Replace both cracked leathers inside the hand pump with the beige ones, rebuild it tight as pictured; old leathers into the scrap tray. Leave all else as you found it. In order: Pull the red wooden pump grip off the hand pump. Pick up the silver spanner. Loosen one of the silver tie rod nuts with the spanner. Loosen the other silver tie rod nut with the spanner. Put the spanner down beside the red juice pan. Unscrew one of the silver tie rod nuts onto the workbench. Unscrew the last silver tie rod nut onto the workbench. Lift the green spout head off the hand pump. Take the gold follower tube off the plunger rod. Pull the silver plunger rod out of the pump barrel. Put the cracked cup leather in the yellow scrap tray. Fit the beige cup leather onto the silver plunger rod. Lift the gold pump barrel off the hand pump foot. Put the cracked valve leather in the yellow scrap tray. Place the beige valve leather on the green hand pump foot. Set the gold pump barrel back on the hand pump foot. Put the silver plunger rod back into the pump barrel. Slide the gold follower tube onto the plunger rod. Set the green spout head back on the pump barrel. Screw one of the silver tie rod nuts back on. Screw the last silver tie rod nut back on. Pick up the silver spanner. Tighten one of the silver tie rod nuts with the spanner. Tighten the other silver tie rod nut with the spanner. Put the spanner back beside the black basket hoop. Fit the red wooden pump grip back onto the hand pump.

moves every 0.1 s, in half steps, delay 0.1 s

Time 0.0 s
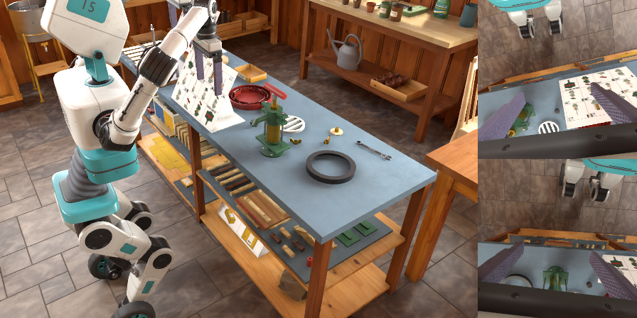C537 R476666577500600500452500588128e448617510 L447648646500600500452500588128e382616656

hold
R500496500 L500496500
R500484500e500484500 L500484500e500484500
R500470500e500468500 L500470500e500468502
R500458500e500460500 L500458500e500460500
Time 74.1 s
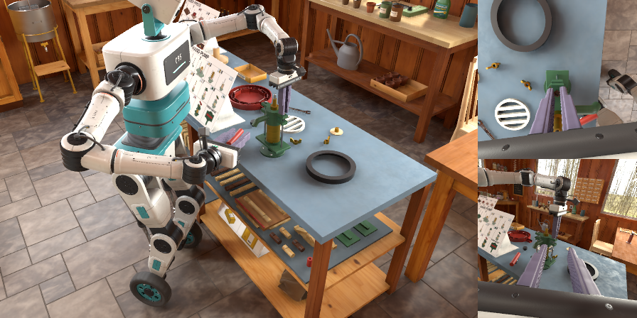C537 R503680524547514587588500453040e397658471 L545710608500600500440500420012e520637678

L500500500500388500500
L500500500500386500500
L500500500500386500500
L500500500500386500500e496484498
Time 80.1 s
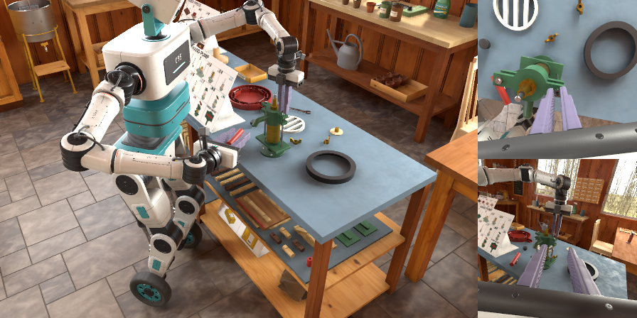C537 R503680524547514587588500453040e397658471 L546709608500600500580500440012e519633678

hold
L496468498
L493444491500502500500
L486474477500516500500
L480524462502530500500
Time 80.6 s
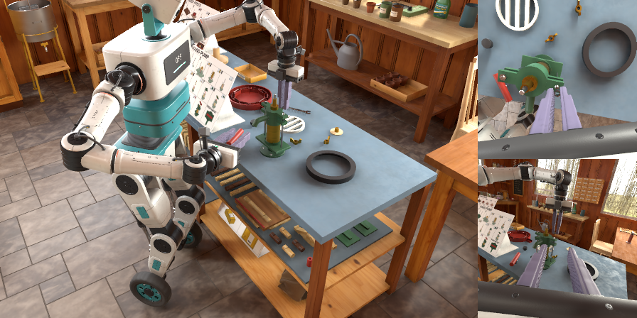C537 R503680525547514587588500453040e397658471 L545701606500600499578499438012e518630676

L473564451502536500500
L467584445500540500500
L465592442498542500500
L467590443498542500500
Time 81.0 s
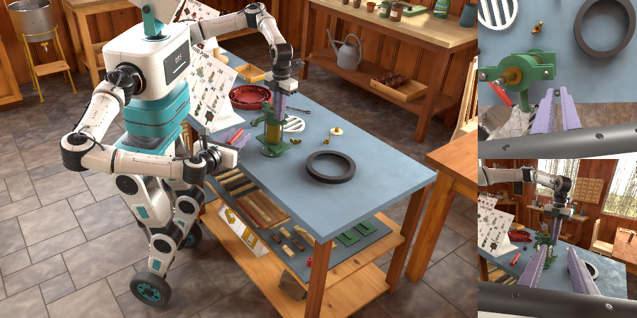C537 R503680524547514587588500453040e397658471 L538716595500600501557501418012e521638665

L473588451498540500500
L478586460498536500500
L485588470498522500500
L488590479
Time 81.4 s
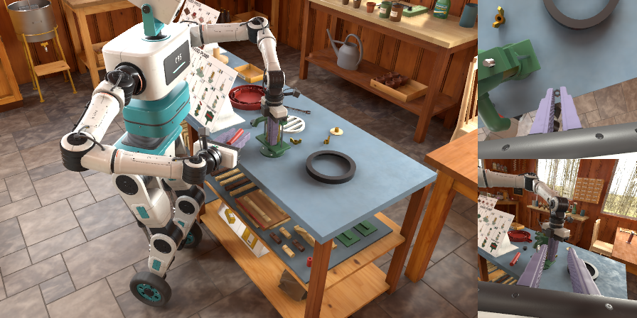C537 R503680524547514587588500453040e397658471 L532736585499600501532501405012e522649655

L493592487e497542474
L496586496e496540480
L498550498
L500516500
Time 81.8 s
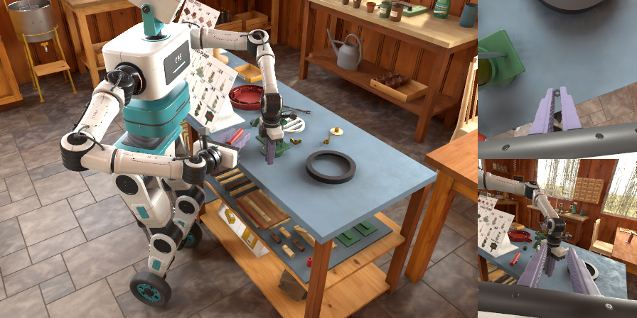C537 R503680524547514587588500453040e397658471 L531755583499600501531501405012e522657650

hold
hold
L500520500500502500500
L500538500
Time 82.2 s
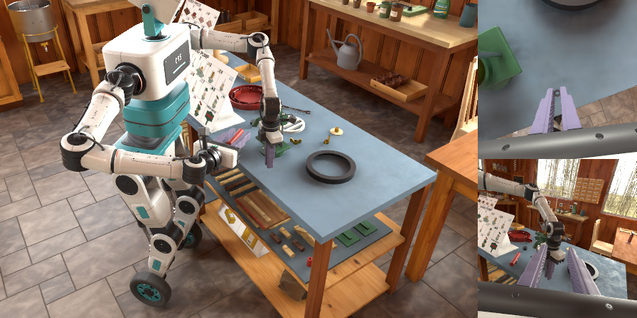C537 R503680524547514587588500453040e397658471 L531756583500600500531500405012e521659650

L500536500
L502522500500500498512
hold
L500502500
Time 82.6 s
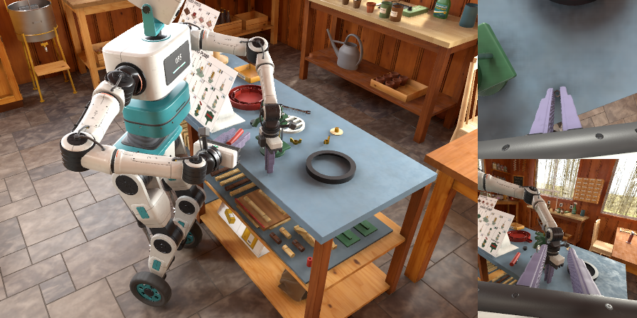C537 R503680524547514587588500453040e397658471 L531763583500600500530500405012e521662649

hold
hold
hold
L500452500
L500402500
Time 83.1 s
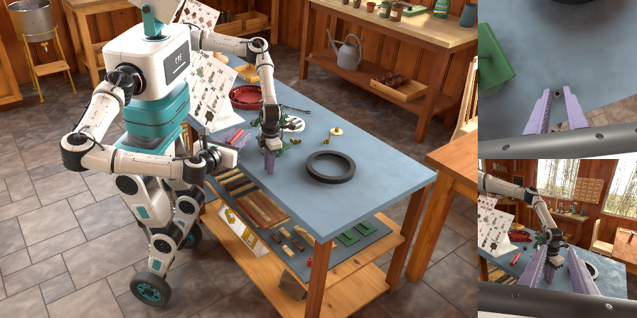C537 R503680524547514587588500453040e397658471 L531762583500600501530501405024e521659650

L500384500
L500390502
L500394502
L500398504
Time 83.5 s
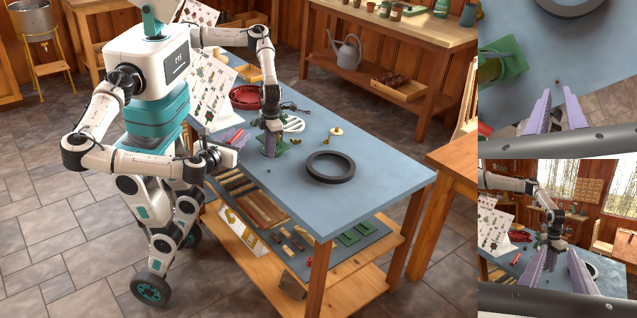C537 R503680524547514587588500453040e397658471 L531737583501600500530500405024e522646655

L499404508
L499410510
L499418514
L498424516
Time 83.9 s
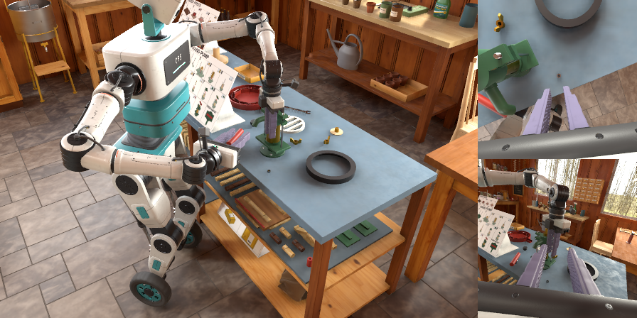C537 R503680525547514587588500453040e397658471 L531716585501600500530500405024e521636659

L500430520e492462519
L500436522502508500506e492466519
L499444526502542500500e494478524
L499452528500580502500e495488528
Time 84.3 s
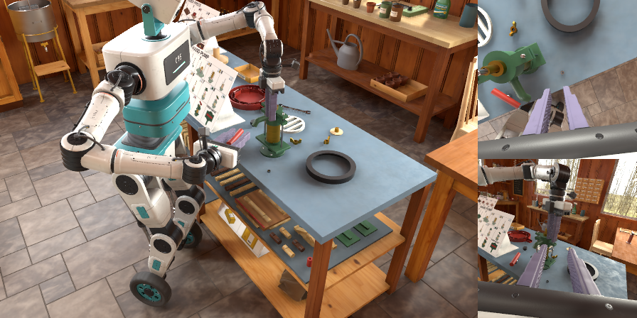C537 R503680524547514587588500453040e397658471 L531701589501600500523500403024e519629664

L501458532500598502500
L501462534500600500500
L500470538502600500500
L500476540502602500500
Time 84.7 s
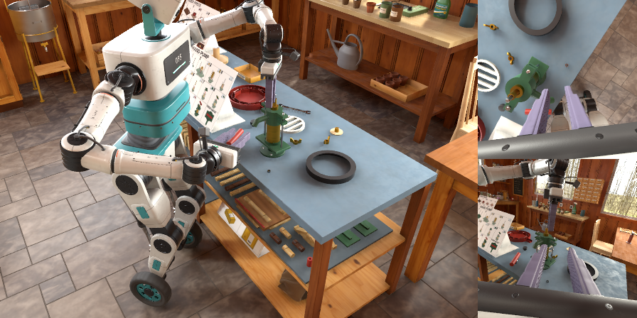C537 R503680525547514587588500453040e397658471 L531691597500600500452500412030e519629672

L500484544500602500500
L499490548500602500500
L499496554500602500500
L498500560500600500500e489512555
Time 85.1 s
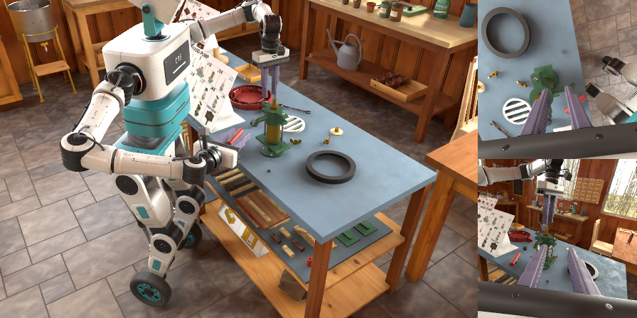C537 R503680524547514587588500453040e397658471 L531688607501600500404500472030e518632682

L498504564502600500500
L498508562502602500500
L501514556502602500500
L499518550502600500500
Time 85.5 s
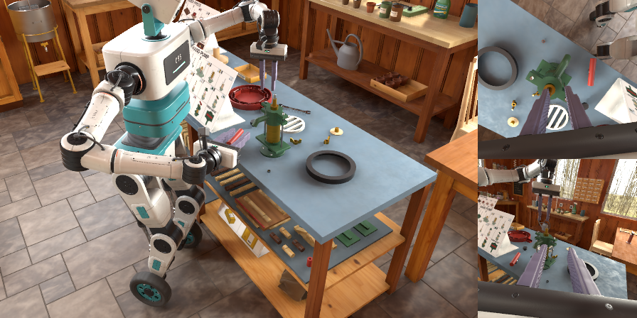C537 R503680524547514587588500453040e397658471 L530690621501600500412501548030e514637695

L500522542502600500500e484518541
L499528536502598502500
L499532528502580502500
L500536520500558500500
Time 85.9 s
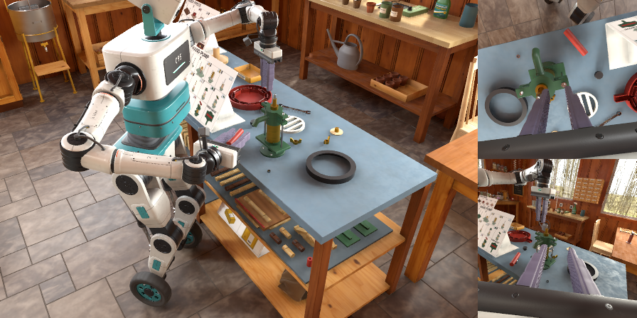C537 R503680524547514587588500453040e397658471 L530695630500600500467500595030e511642702

L499542512500530500500
L499546508500508500500
L500530504
hold
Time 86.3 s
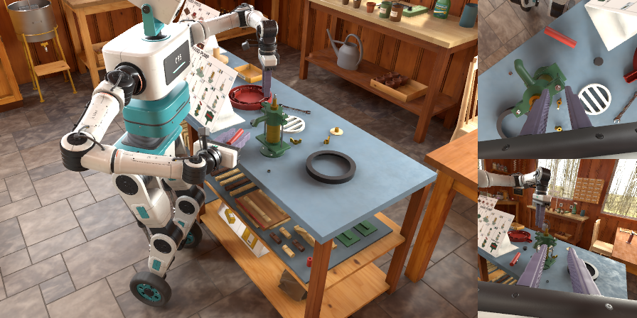C537 R503680524547514587588500453040e397658471 L530704632500600500487500599030e510646705

L500500498500500500500
hold
L500504500
L500518500
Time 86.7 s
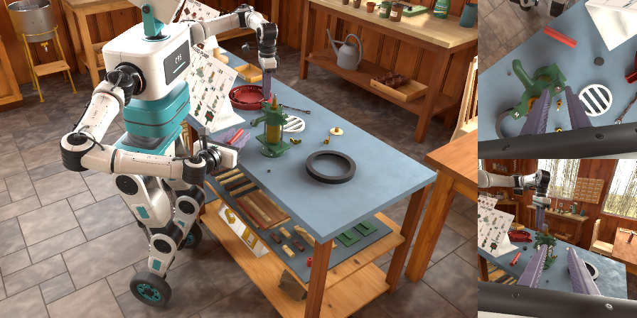C537 R503680524547514587588500453040e397658471 L530705632500600500487500599030e510646704

L500534500
L500532500
L500520500
L500508500
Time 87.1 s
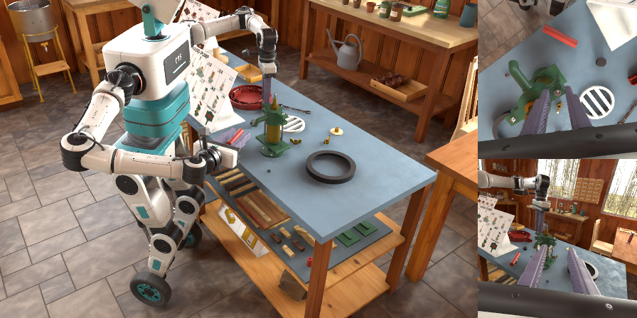C537 R503680524547514587588500453040e397658471 L530710632500600500487500599030e510648705

L500502500
hold
L500500500500500500470
hold
hold
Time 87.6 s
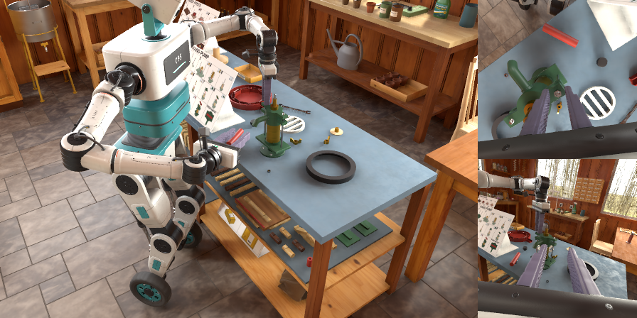C537 R503680524547514587588500453040e397658471 L530711632500600500487500599030e510648705

hold
hold
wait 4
L500500498500452500500
L500498498500402500500e500494500
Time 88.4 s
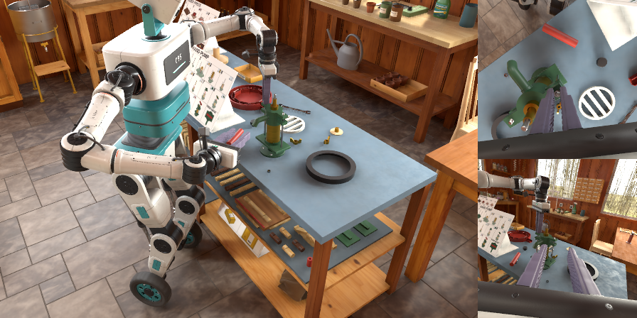C537 R503680525547514587588500453040e397658471 L530711632500600500482500598012e510648705

L500498498500388500500
L500498498500386500500
L500498498500386500500e500494500
L500498498500386500500
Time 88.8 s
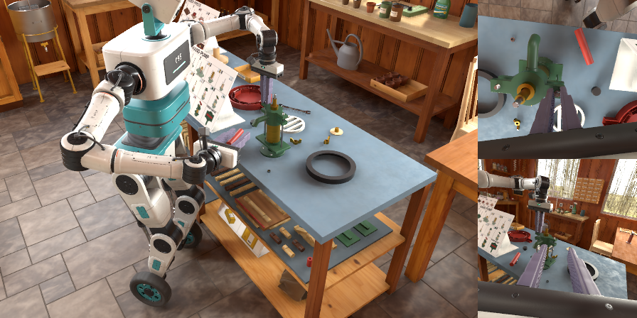C537 R503680525547514587588500453040e397658471 L530711632500600500413500550012e510647704

L500498498498386500500
L500498500498386500500
L500498500500386500500e500494498
L500498498500386500500
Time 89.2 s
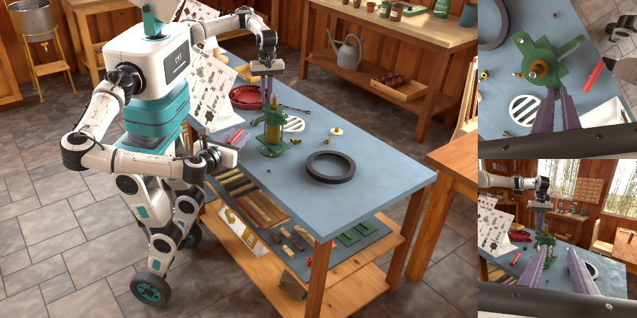C537 R503680525547514587588500453040e397657471 L530711632500600500406500465012e510647705

L500498498500386500500
L500498498500386500500e500492498
L500498498500384500500
L500498498500384500500
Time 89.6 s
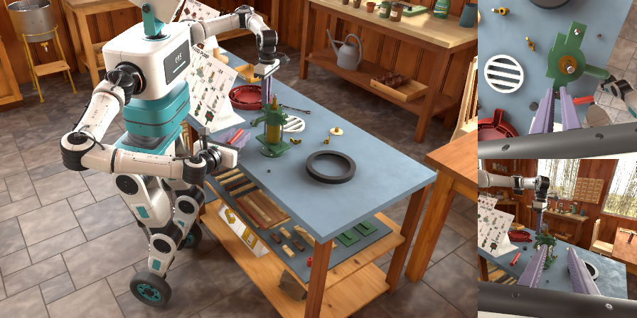C537 R503680525547514587588500453040e397658471 L530711632500600500457500410012e510646704

L500498498500386500500
L500498498500386500500
L500498498498386500500e498492502
L500498498498386500500
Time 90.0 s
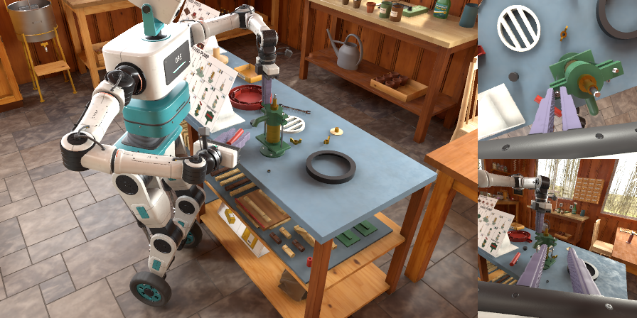C537 R503680525547514587588500453040e397658471 L530711632500600501552501415012e510645705

L500498498500386500500
L500498498500394500510
L500498498500434500508
hold
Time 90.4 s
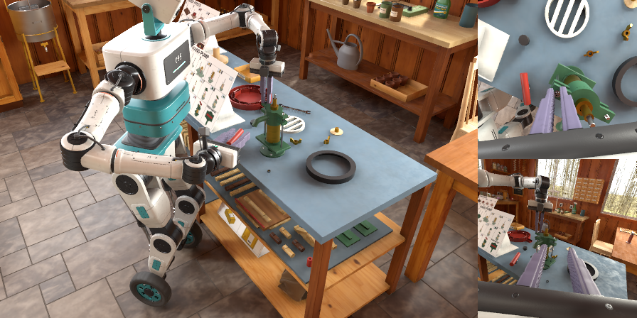C537 R503680525547514587588500453040e397658471 L530711632500600500598500478012e510645704

hold
L500498498498500500500
hold
L500502502500508500500
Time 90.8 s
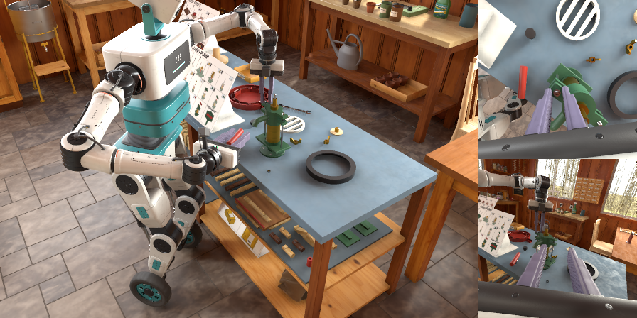C537 R503680524547514587588500453040e397658471 L530711632500600500598500482020e510645705

L500502500500550500500
L500500500500592500500e500496498
L500500500500610500500
L500500500500612498500
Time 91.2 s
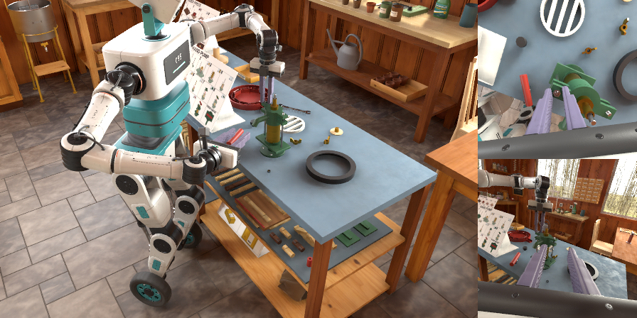C537 R503680524547514587588500453040e397658471 L530711632500600500579500439020e510645705

L500500500500614498500
L500500502500614500500
L500500500500612500500e500500500
L500500500500612500500
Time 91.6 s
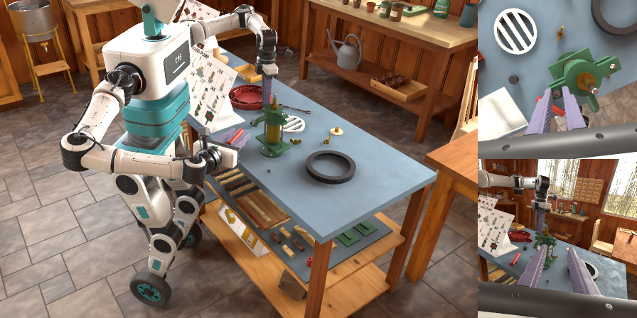C537 R503680524547514587588500453040e397658471 L530711632500600500504500400020e510646705

L500500500500614500500
L500500500500614498500
L500500500500614498500e500500500
L500500500500614500500
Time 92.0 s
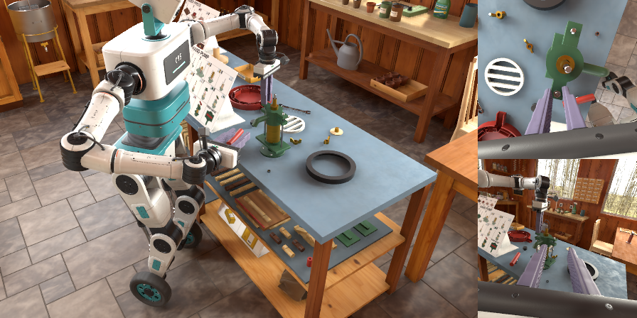C537 R503680524547514587588500453040e397657471 L530711632500600500426500433020e510646705

L500500500500614500500
L500500500500612500500
L500500500500612500500e500500498
L500500500500614500500
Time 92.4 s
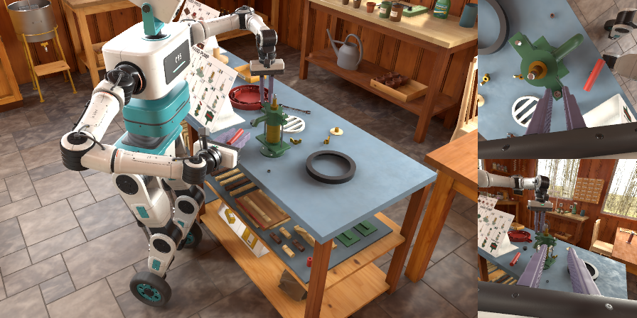C537 R503680524547514587588500453040e397658471 L530711632500600500401500513020e510647705

L500500500500614500500
L500500500500612500500
L500500500500612500500e500498500
L500500500500614500500
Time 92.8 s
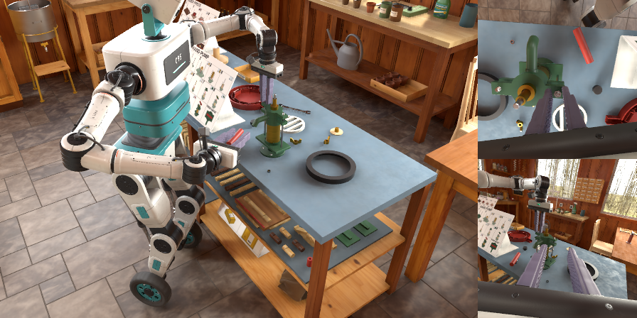C537 R503680525547514587588500453040e397658471 L530711632500600500446500584020e510648705

L500500500500614500500
L500500500500614500500
L500500500500614498500e500498498
L500500500500604498480
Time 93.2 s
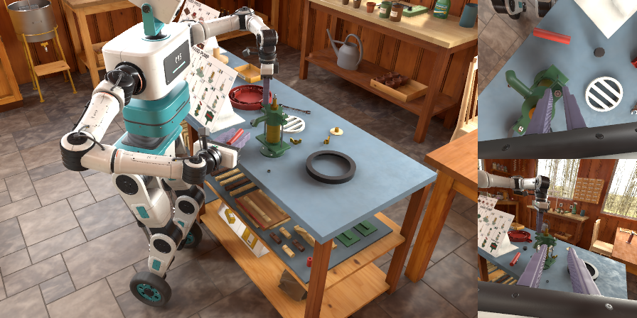C537 R503680524547514587588500453040e397658471 L530711632500600499530501595020e510648705

L500500500500564500500
L500500500500522500500
hold
hold
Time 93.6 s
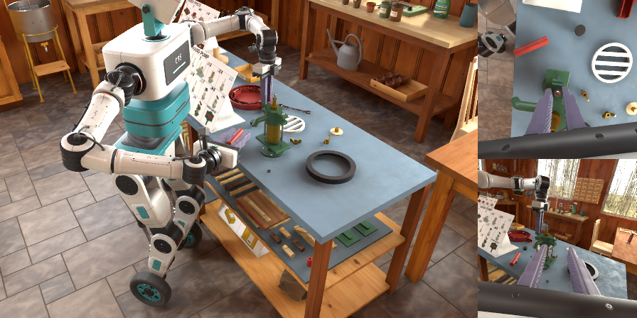C537 R503680525547514587588500453040e397658471 L530711632500600500565500576012e510648705

hold
L498500500500492500500
L498500500500452500500
L498500500500408502500
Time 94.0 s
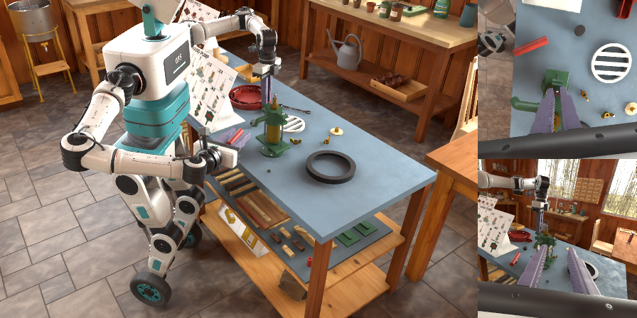C537 R503680525547514587588500453040e397658471 L530711632500600500559500581012e510648705

L498500500500390502500e500496500
L498500500500388502500
L498500498500388502500
L498500498500386500500
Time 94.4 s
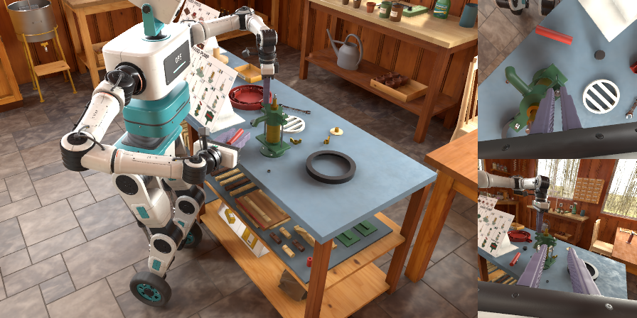C537 R503680525547514587588500453040e397658471 L530711632500600500480500598012e510648704

L498500498498386500500e498490502
L498500498498388500500
L498500498498386500500
L498500498498386500500
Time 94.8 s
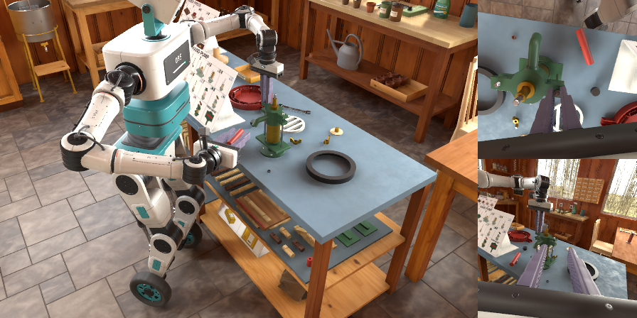C537 R503680525547514587588500453040e397658471 L530711633500600501412500548012e510647705

L500500498498388500500
L500500496498388500500
L500500496498386500500e500494498
L500500498498386500500
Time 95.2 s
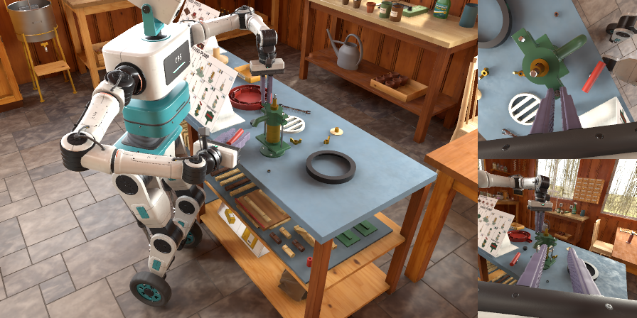C537 R503680525547514587588500453040e397658471 L530711633500600501407500463012e510646704

L500500498498386500500
L500500498500386500500
L500500498500386500500e500490498
L502500498498388500500
